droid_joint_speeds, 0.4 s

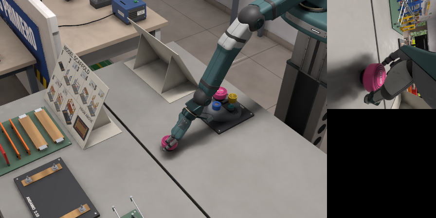R joints 4 97 56 -19 -43, 729 -55 43, 24 -43 -87, 87 49 0, 56, tips 15 -2 124, 15 95 125, 7 43 74. Torso joints 923. Base. Camera 1435 915 1269, -43 -62 -66, -82 57 0

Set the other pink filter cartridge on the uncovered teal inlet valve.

[0.00, 0.00, 0.00, 0.00, 0.00, 0.55, -0.001, 0.026, 0.000, 0.000, -0.022, 0.000, 0.000, 0.000, 0.000, 0.000, 0.000, 0.000, 0.000]
